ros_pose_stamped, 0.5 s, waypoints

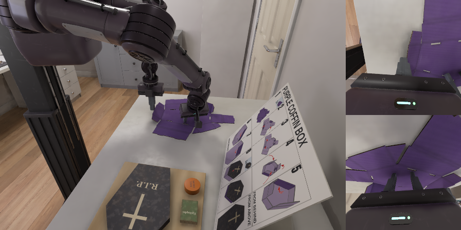R 481 2 818, -7 53 -85, -99 -13 0, 38. L 310 83 839, -1 1 -100, 98 -19 -1, 0. Base. Camera 388 -748 1320, 2 84 -54, 100 -3 -2
right_pose: {position: {x: 0.4814, y: 0.0017, z: 0.8181}, orientation: {x: -0.722, y: 0.633, z: 0.208, w: 0.185}}
right_gripper: {position: 0.0381}
left_pose: {position: {x: 0.3099, y: 0.0833, z: 0.8391}, orientation: {x: -0.770, y: -0.638, z: 0.002, w: 0.006}}
left_gripper: {position: 0.0000}
base: {forward: 0.0000, left: 0.0000, turn_left: 0.000}

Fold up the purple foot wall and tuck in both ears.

right_pose: {position: {x: 0.4787, y: 0.0017, z: 0.8101}, orientation: {x: -0.722, y: 0.635, z: 0.205, w: 0.183}}
left_pose: {position: {x: 0.3595, y: 0.0716, z: 0.8541}, orientation: {x: -0.769, y: -0.639, z: -0.001, w: -0.001}}
